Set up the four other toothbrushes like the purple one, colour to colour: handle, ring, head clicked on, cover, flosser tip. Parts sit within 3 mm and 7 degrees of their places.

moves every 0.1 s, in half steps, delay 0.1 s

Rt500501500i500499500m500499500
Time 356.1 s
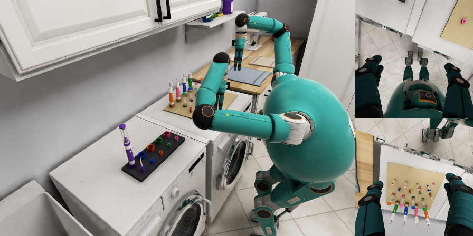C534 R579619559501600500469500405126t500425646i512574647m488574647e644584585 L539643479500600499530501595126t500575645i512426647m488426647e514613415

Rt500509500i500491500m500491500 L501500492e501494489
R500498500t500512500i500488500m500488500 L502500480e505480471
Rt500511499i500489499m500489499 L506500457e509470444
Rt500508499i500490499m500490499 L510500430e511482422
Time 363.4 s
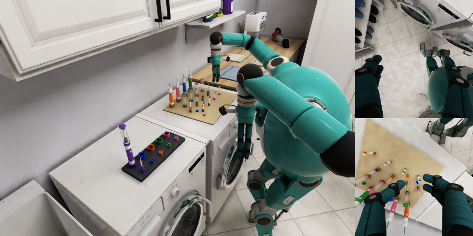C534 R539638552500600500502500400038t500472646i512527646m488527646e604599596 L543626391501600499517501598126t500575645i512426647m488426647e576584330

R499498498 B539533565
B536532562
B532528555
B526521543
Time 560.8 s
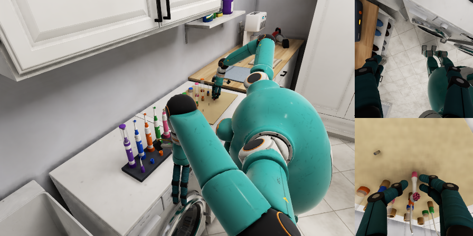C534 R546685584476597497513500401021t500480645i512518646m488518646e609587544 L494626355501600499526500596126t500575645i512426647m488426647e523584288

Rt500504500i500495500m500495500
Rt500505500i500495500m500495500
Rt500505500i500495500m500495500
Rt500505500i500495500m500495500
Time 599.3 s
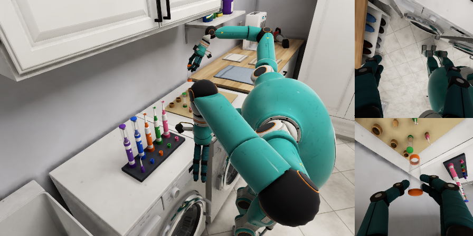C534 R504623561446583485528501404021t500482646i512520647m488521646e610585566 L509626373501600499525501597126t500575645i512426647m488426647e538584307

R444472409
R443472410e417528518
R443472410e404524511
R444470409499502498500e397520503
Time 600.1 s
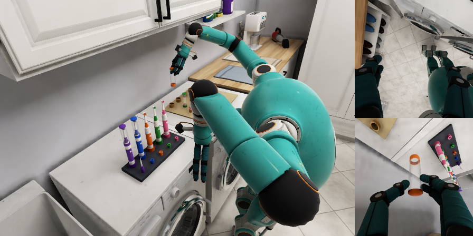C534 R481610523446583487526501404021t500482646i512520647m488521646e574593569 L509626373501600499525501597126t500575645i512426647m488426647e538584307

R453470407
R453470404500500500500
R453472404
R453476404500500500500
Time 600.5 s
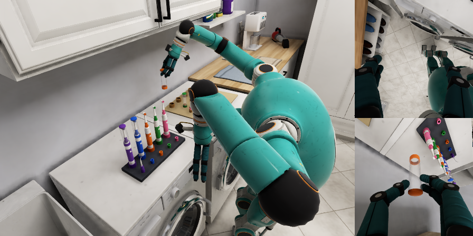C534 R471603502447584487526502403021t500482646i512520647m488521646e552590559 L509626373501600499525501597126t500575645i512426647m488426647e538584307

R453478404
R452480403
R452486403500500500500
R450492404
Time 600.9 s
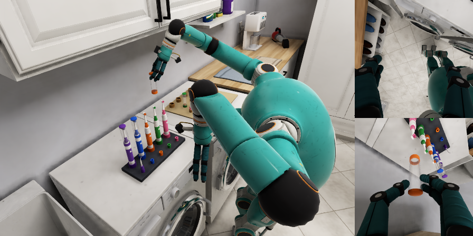C534 R459598478447584488525502403021t500482646i512520647m488521646e532584538 L509626373501600499525501597126t500575645i512426647m488426647e538584307

R454500408
R462516425
R472528446
R483534470
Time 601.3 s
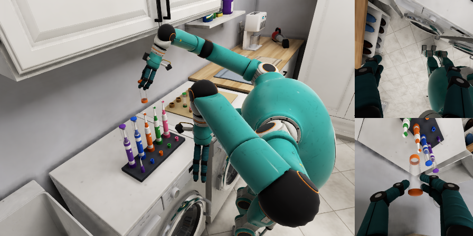C534 R451600462447584488525502403021t500482646i512520647m488521646e525583525 L509626373501600499525501597126t500575645i512426647m488426647e538584307

R493536488
R499526496
R499514498
R500506500
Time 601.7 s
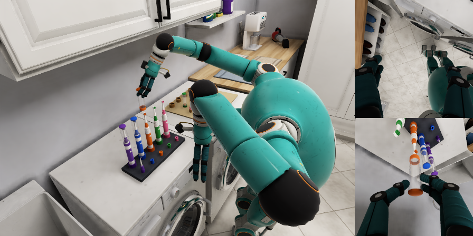C534 R450607459447584488525502403021t500482646i512520647m488521646e523586523 L509626373501600499525500597126t500575645i512426647m488426647e538584307

R501506502
hold
R500502500
hold
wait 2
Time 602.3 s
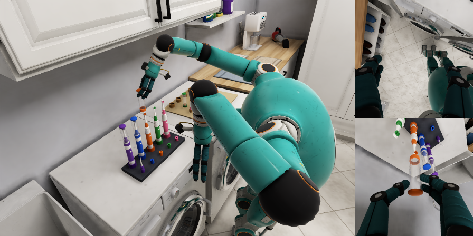C534 R450608459447584488525502403021t500482646i512520647m488521646e523587524 L509626373501600499525500597126t500575645i512426647m488426647e538584307

R500506500
R502512499500502497500
R503514500
R502514499e502502506
R500516500e502502506
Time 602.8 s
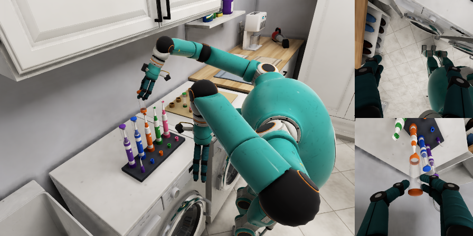C534 R450610459448584488524502403021t500482646i512520647m488521646e522588524 L509626373501600499525500597126t500575645i512426647m488426647e538584307

R500514500
R500520500
R500528500
R500530500
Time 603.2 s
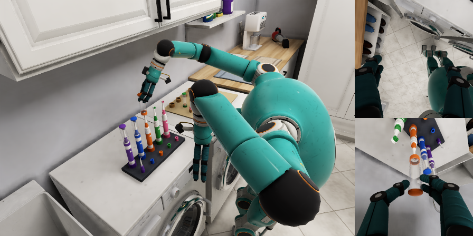C534 R450615459448584488525502403021t500482646i512520647m488521646e522590525 L509626373501600499525500597126t500575645i512426647m488426647e538584307

R500530500
R498532501
R500532500
R500534500
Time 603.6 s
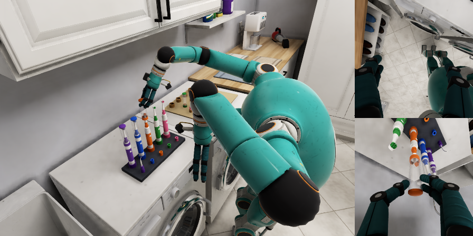C534 R450621459447584488525502403021t500482646i512520647m488521646e522593526 L509626373501600499525500597126t500575645i512426647m488426647e538584307

R500534500
R500534500
R500534500
R500530500
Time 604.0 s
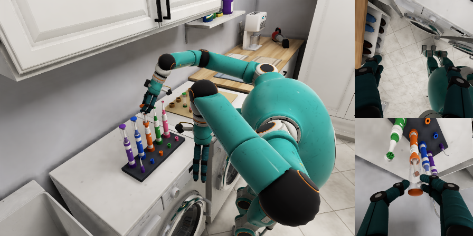C534 R450629459448584488525502403021t500482646i512520647m488521646e522598528 L509626373501600499525500597126t500575645i512426647m488426647e538584307

R502528499t500506498m500494498
R500524500
R500516500
R500508500
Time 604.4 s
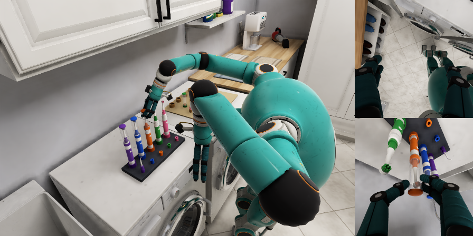C534 R450635459447584488525502403021t500482646i512520647m488521646e522600529 L509626373501600499525500597126t500575645i512426647m488426647e538584307

hold
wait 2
Rt500503499i500497499m500497499
R500500500t500499500i500500501m500500501
Rt500498500i500502500m500502500
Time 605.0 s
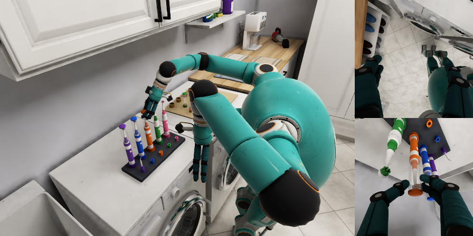C534 R450635459447584488525502403022t500481646i512520647m488521646e522600529 L509626373501600499525500597126t500575645i512426647m488426647e538584307

Rt500497500i500503500m500503500
Rt500497500i500504500m500504500
R500498500t500491500i500508500m500508500
R500488500t500491500i500506500m500506500
R500476500m500503500
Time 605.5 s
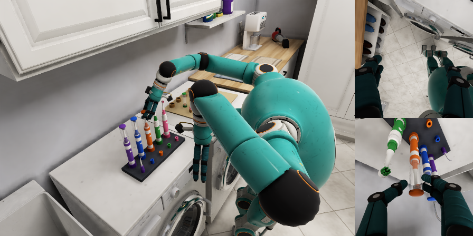C534 R450635459448584488525502403032t500477646i512525647m488526647e522601529 L509626373501600499525500597126t500575645i512426647m488426647e538584307

R500460500
R501446502
R505446509
R509456524
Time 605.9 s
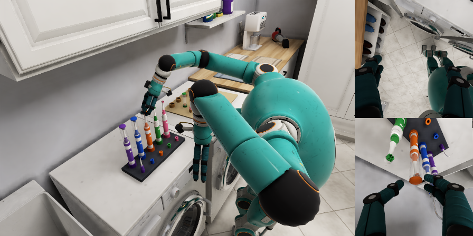C534 R450625460447584488525502403042t500470646i512529647m488529647e522595528 L509626373501600499525500597126t500575645i512426647m488426647e538584307

R518468547
R527478568
R535492585500498500500
R537502593
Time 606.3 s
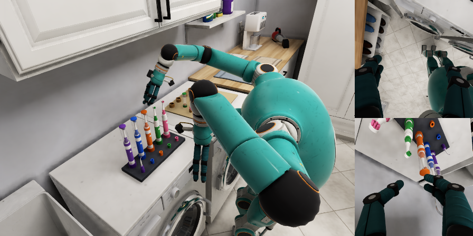C534 R454619469447584488525502403042t500470646i512529647m488529647e527593535 L509626373501600499525500597126t500575645i512426647m488426647e538584307

R538512595e566510578
R540518594501498502500
R541524593
R540530591498498501500
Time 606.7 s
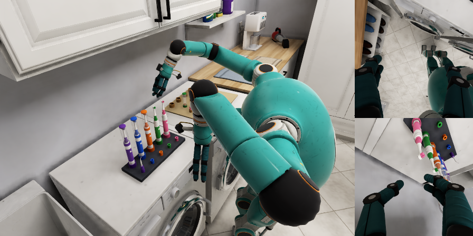C534 R464622493447584487526502404042t500470646i512529647m488529647e545597556 L509626373501600499525500597126t500575645i512426647m488426647e538584307

R539532589
R540534591498498501500
R542534590500496503500
R540534588500496503500
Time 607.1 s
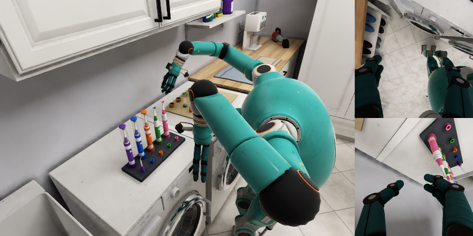C534 R471628510446583485527501404042t500470646i512529647m488529647e560600565 L509626373501600500525500597126t500575645i512426647m488426647e538584307

R540532588
R540530591498498501500
R540530591
R540530591
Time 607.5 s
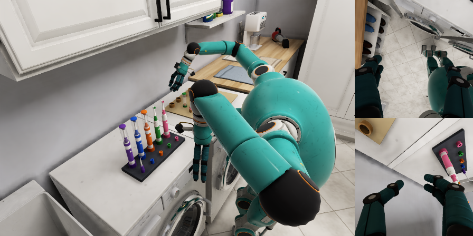C534 R481637533445582483530500405042t500470646i512529647m488529647e585600572 L509626373501600499525500597126t500575645i512426647m488426647e538584307

R540532591503500500500
R539534589
R538540588
R535546582
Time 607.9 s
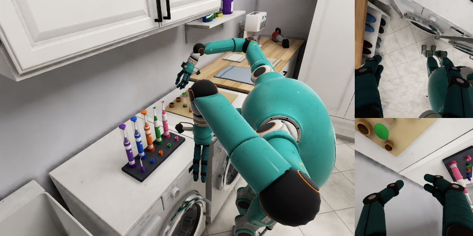C534 R489643550445582483530500405042t500470646i512529647m488529647e596596571 L509626373501600499525500597126t500575645i512426647m488426647e538584307

R531554570
R523556554
R514554533
R507544515
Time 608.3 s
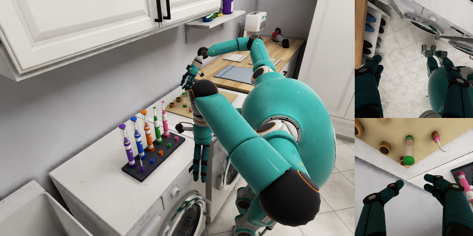C534 R496655565445582482530499405042t500470646i512529647m488529647e602594571 L509626373501600499525500597126t500575645i512426647m488426647e538584307

R503530503
R500512500
R500504500
R500502500
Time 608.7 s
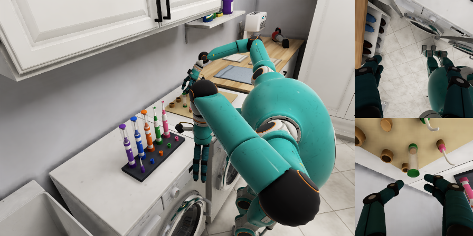C534 R497661567445582482530500405042t500470646i512529647m488529647e602596571 L509626373501600499525500597126t500575645i512426647m488426647e538584307

hold
hold
hold
R500510503
R501524507
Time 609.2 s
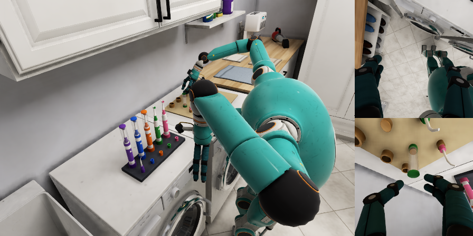C534 R497662567445582482530500405042t500470646i512529647m488529647e602596571 L509626373501600499525500597126t500575645i512426647m488426647e538584307

R501538504
R501544502
R500536500
R498518501
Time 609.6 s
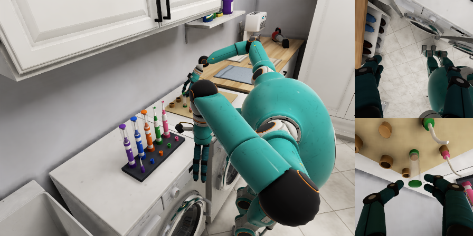C534 R497669568445582482530499405042t500470646i512529647m488529647e601598572 L509626373501600499525500597126t500575645i512426647m488426647e538584307

R501510502
R501508502
R500504500502500499500
R500502500
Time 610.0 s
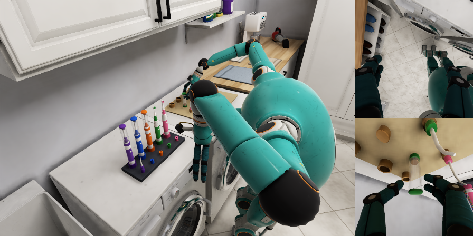C534 R497672568445582482530499405042t500470646i512529647m488529647e600600572 L509626373501600499525500597126t500575645i512426647m488426647e538584307

hold
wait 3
R499498498t500505500i500495500m500496500
R499496498t500506500i500494500m500495500
Rt500506500i500494500m500495500
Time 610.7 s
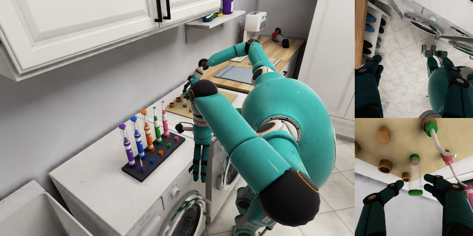C534 R497672568445582483530500405037t500472646i512527647m488527647e600600572 L509626373501600499525500597126t500575645i512426647m488426647e538584307

Rt500506500i500494500m500495500
Rt500506500i500494500m500495500
Rt500506500i500494500m500495500
Rt500506500i500494500m500495500
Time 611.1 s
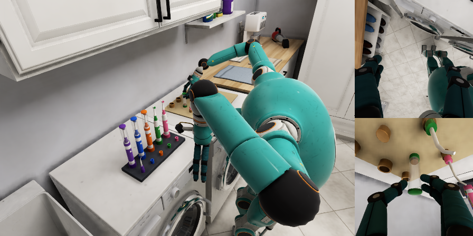C534 R497672568445582483530500405025t500479646i512520647m488522647e600600572 L509626373501600499525500597126t500575645i512426647m488426647e538584307

Rt500502499i500498499m500499500
Rt500505498i500496498m500497499
Rt500508497i500494498m500495498
hold
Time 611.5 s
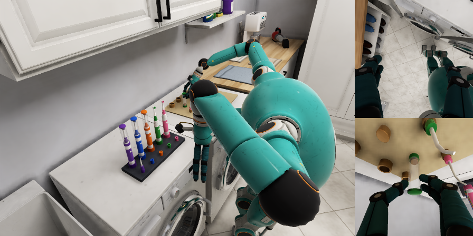C534 R497672568446582483530500405022t500480646i512519647m488521647e600600572 L509626373501600499525500597126t500575645i512426647m488426647e538584307

Rm500495498
Ri500494498
hold
hold
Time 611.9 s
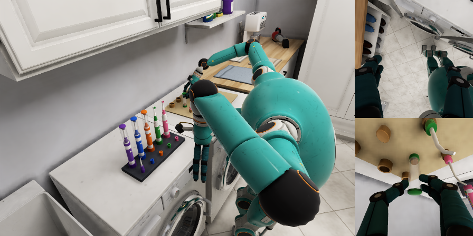C534 R497672568446582483530500405021t500481646i512518647m488520646e600600572 L509626373501600499525500597126t500575645i512426647m488426647e538584307

hold
R500494500
R500486500
R500476500
R500472500
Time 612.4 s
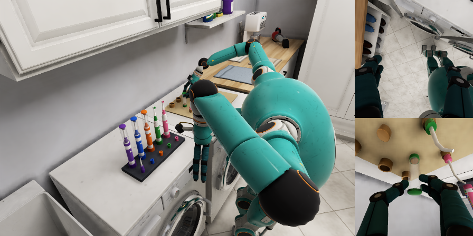C534 R497671568446582483530500405021t500481646i512518647m488520646e600599572 L509626373501600499525500597126t500575645i512426647m488426647e538584307

R500474500
R499482498
R499490498
R500494500
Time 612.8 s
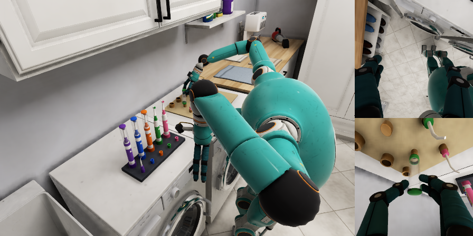C534 R496665568445582483530500405021t500481646i512518647m488520646e601597571 L509626373501600499525500597126t500575645i512426647m488426647e538584307

hold
hold
hold
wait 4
R500488497
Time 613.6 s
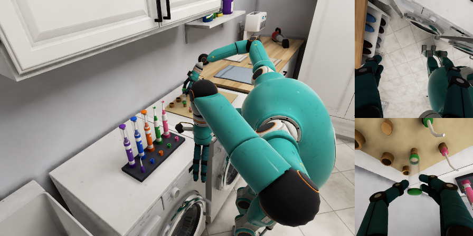C534 R497665568446582483530500405021t500481646i512518647m488520646e601597571 L509626373501600499525500597126t500575645i512426647m488426647e538584307

R497474493
R491452476
R484436459498500501500
R478432441
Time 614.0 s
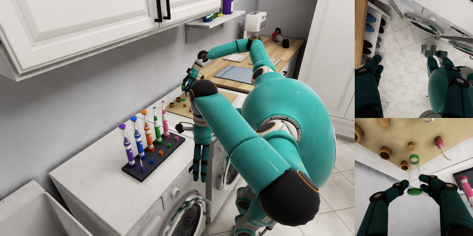C534 R495657564445582483530500405021t500481646i512518647m488520646e602595571 L509626373501600499525501597126t500575645i512426647m488426647e538584307

R471436426e476498502
R469438420500502500500
R469438417
R470440416500502497500
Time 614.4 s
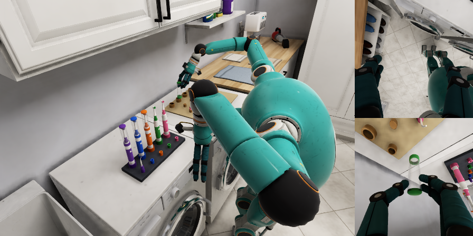C534 R488640546445582484529501404021t500481646i512518647m488520646e594596571 L509626373501600499525501597126t500575645i512426647m488426647e538584307

R470440419500502497500
R469440417
R470440419499502498500
R470438419
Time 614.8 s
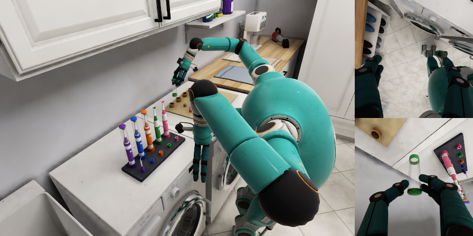C534 R482627528446583485527501404021t500481646i512518647m488520646e578598570 L509626373501600499525501597126t500575645i512426647m488426647e538584307

R469438420502502499500
R470438419502502499500
R469440417e419472460
R469444414500502500500
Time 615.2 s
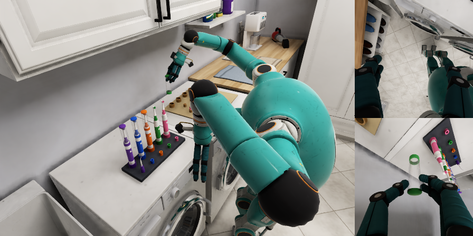C534 R475613510446583487526502403021t500481646i512518647m488520646e559594563 L509626373501600499525501597126t500575645i512426647m488426647e538584307

R468448416
R465456412
R463464409499500498500
R460476409
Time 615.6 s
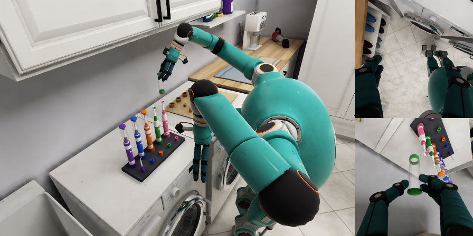C534 R468603490447584488525502403021t500481646i512518647m488520646e542587550 L509626373501600499525501597126t500575645i512426647m488426647e538584307

R461490411
R466510427
R474522446
R486532470
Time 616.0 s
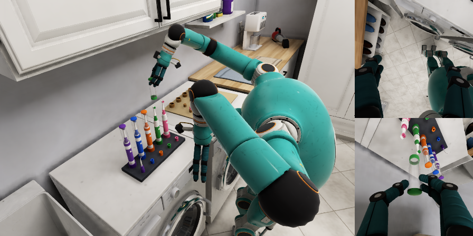C534 R460604474447584489525502403021t500481646i512518647m488520646e531586538 L509626373501600499525501597126t500575645i512426647m488426647e538584307

R494534487
R497524497
R500512500500500500500
R500506500
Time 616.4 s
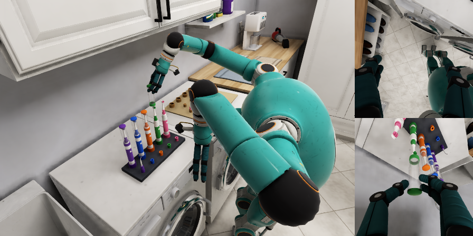C534 R459609472447584488525502403021t500481646i512518647m488520646e530588537 L509626373501600499525500597126t500575645i512426647m488426647e538584307

R500506500
hold
hold
hold
R503504503502500499500
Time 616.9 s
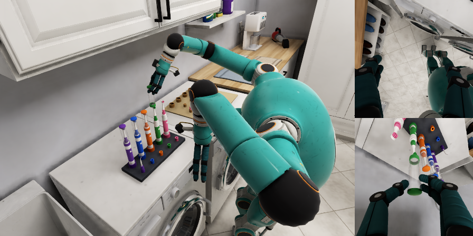C534 R459610472447584488525502403021t500481646i512518647m488520646e530589538 L509626373501600499525500597126t500575645i512426647m488426647e538584307

R505508503
R504512502
R501514502
R500520500
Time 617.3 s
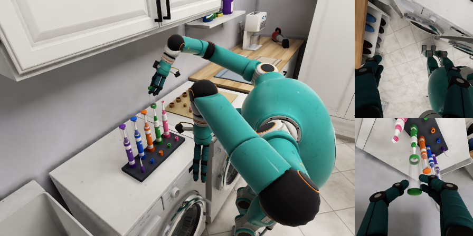C534 R460612472447584489525503403021t500481646i512518647m488520646e530589538 L509626373501600499525500597126t500575645i512426647m488426647e538584307

R500526500
R500530500
R500532500
R500532500
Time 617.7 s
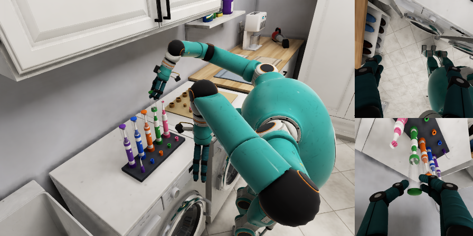C534 R460618473447584489525503403021t500481646i512518647m488520646e530592539 L509626373501600499525500597126t500575645i512426647m488426647e538584307

R500534500
R500534500e501510504
R500532500
R500532500
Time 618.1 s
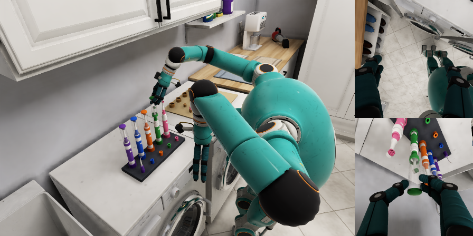C534 R460626473447584489525503403021t500481646i512518647m488520646e531596541 L509626373501600499525500597126t500575645i512426647m488426647e538584307

R500534500
R500532500
R500530500
R500522500
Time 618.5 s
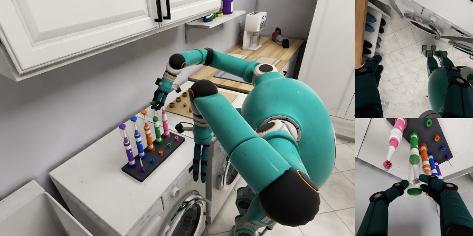C534 R460633473447584489525503403021t500481646i512518647m488520646e531599542 L509626373501600499525500597126t500575645i512426647m488426647e538584307

R500514500
R500508500
R500504500502500499500
hold
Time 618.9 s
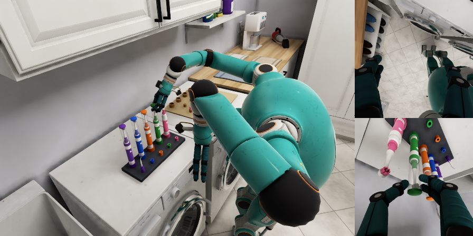C534 R460635472447584488525503403021t500481646i512518647m488520646e531601542 L509626373501600499525500597126t500575645i512426647m488426647e538584307

hold
R500502500t500504499i500497499m500498500
Rt500500501i500500501m500500501
Rt500498500i500501500m500501500
Rt500497500i500503500m500503500
Rt500496499i500504499m500504499
